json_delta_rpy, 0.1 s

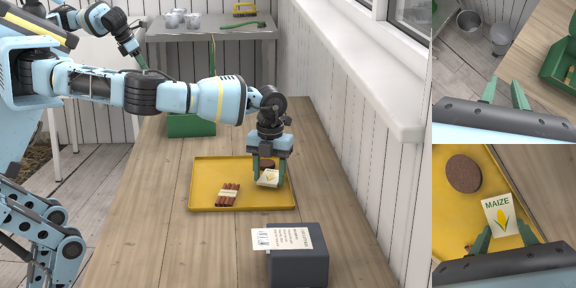R 535 -663 28, -1 0 -100, 62 -79 0, 55. L 537 155 143, 45 -8 -89, -18 -98 -1, 30. Base. Camera -194 -1694 669, 45 80 -40, 87 -50 -3

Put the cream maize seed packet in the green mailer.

{"right": {"position": {"x": -0.4, "y": 3.5, "z": 26.3}, "grip": 0.48}}
